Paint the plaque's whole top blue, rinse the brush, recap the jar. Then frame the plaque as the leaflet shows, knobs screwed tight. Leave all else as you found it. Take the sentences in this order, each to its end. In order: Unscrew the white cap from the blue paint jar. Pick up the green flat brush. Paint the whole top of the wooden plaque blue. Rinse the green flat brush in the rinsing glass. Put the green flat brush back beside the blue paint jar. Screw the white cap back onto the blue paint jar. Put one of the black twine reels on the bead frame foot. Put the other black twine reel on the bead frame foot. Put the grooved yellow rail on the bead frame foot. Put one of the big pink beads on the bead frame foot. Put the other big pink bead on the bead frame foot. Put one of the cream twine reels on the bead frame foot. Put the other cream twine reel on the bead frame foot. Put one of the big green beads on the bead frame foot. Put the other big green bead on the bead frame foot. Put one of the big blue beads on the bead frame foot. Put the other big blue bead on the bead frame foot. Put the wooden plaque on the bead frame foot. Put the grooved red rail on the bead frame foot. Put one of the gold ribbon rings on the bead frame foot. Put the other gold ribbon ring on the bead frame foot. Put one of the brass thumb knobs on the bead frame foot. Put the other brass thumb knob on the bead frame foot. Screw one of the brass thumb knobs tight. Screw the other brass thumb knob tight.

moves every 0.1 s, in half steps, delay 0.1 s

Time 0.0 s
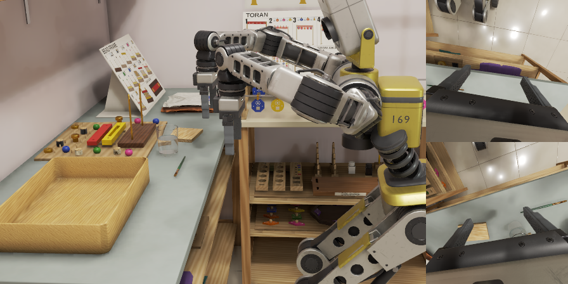C517 R493618688500600500481500402110e544573739 L508614593500600500481500402110e549571535

hold
R500496500 L500494500
R500482500e500482500 L500482500e500482500
R500466500e500464500 L500466500e500464500
R500454500e500456500 L500454500e500456500
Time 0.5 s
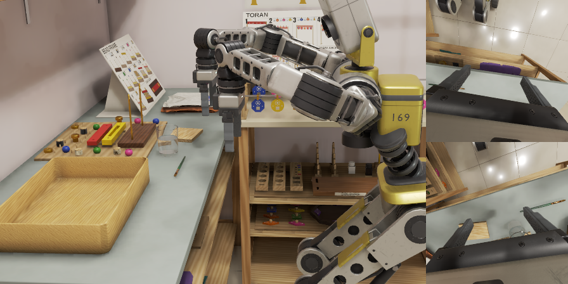C517 R493614689500600500481500402110e544568739 L508610593500600500481500402110e549567535

R500448500e500454497 L500448500e499456501
R500452500e501456499 L500452500e499456501
R501458499e500460500 L500460500e500458500
R500462500e500460500 L500462500e500460500
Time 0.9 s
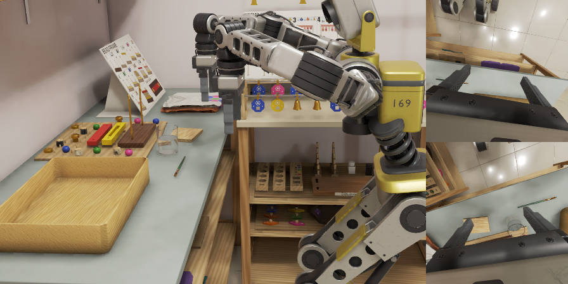C517 R493603688500600500481500402110e544559739 L508599593500600500481500402110e549558535

R500464500e500460500 L500464500e500462500
R500472500e499466501 L500472500e500466497
Re500482503 Le500480497
hold
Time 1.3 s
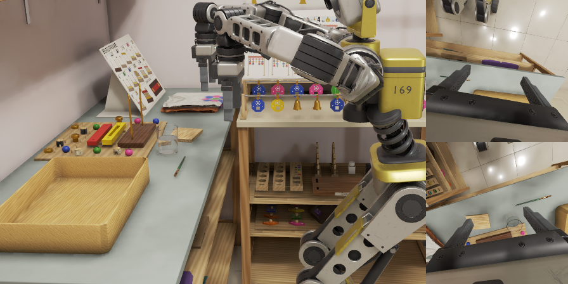C517 R493598688500600500481500402110e544552739 L508594593500600500481500402110e548551535

L500500500
hold
hold
R500498503499506501500 L499498501501494501500
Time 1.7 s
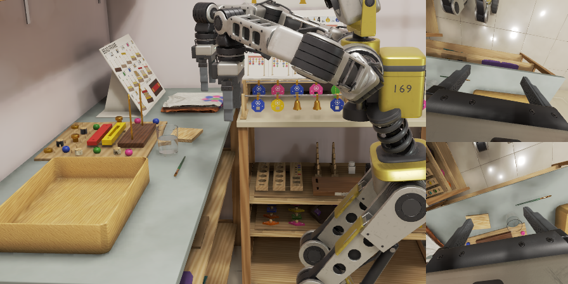C517 R493597688500600500481500402110e544552739 L508593593500600500481500402110e549551535

R502498504500514503500 L494500503503486503500
R503498508499522504500 L492500503502478504500
R503498511497528506500 L490500505503470506500
R503496514496532507500 L489498506506466505500
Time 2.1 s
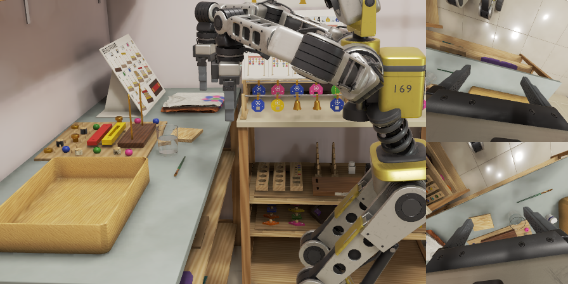C517 R494597690497600499466498406110e546551742 L507593594497600502498502400110e549551535

R503496514496534507500 L489498506506464505500
R503496514497536506500 L487498505504464507500
R503498514499536507500 L489500506503464506500e503492500
R503498514497534509500 L489500506504464507500e504490501
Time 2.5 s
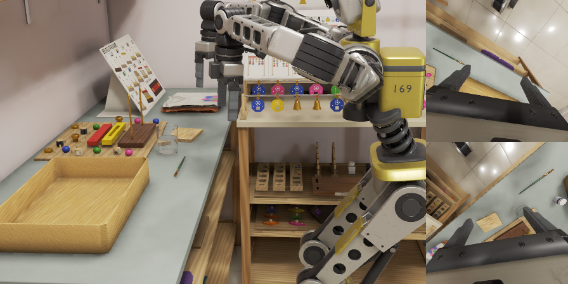C517 R495596693491600499442494419110e549550746 L504593595492600504525506403110e549550534

R505496515496534507500 L489498503504464507500
R505496515497534506500 L487498505506464505500
R503496514496534507500 L487498505506464505500
R503498514495534506500 L489500506506464505500
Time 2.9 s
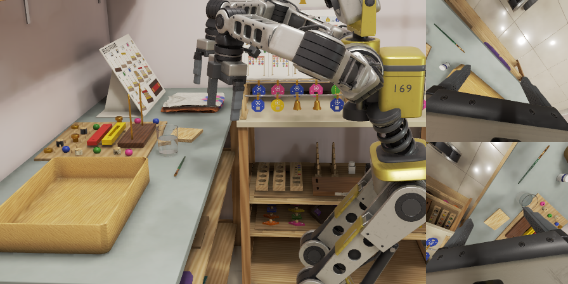C517 R496596696485599499423488437110e552550750 L502593596486599505551511415110e549550535

R502498515495534506500 L489498506509466505500
R503498514493534507500 L489498506510466504500
R505496513492534506500e520492516 L487500505510464504500
R503496514492534506500 L489500506509464505500
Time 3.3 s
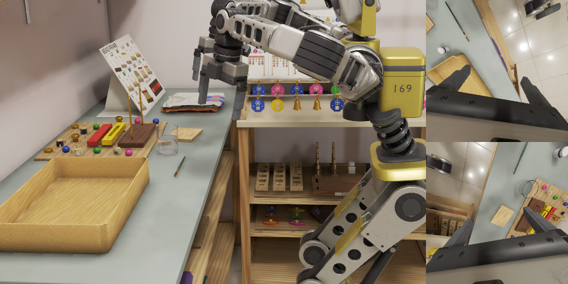C517 R496595700479598498409480464110e556549753 L499593598480598507574520436110e549550535

R503496514492534509500 L490498505509466505500e506492500
R505498515492534509500 L489498506511466505500
R503496514492534506500 L487498505511466505500
R503498514492534506500 L487500505510466504500
